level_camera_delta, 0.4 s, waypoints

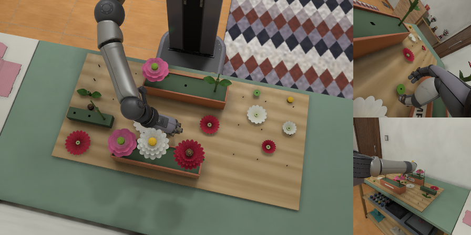R -43 1025 311, 0 100 0, 98 0 -21, 39, tips 13 13 104, 20 66 105, 6 65 105, -8 34 56. Base. Camera 1859, -1 95 32, 100 1 0

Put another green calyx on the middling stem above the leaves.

R500527500t500500500i500501500m500500500r500500500 B500500500
